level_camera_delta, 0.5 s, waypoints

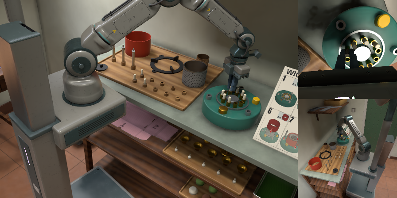R 381 677 1040, 1 100 -1, 40 -1 -92, 9. Base. Camera 786, 3 59 81, 100 -4 0

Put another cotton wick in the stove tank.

R500501501501500500515 B500500500
